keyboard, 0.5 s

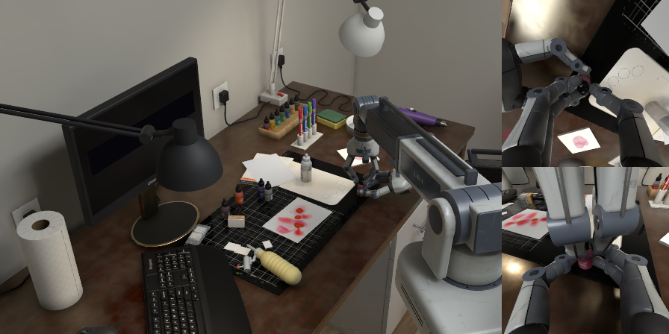R 300 1081 1524, -89 38 25, 27 0 96, 20, tips 0 -19 145, 12 18 146, -12 17 146. L 290 1048 1526, 0 100 0, -99 0 10, 10, tips 0 14 145, 12 -14 146, -12 -13 146. Camera 1113, -2 54 84, 100 4 0

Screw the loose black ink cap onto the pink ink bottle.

R> x15 L> d2 w2 e52 x10
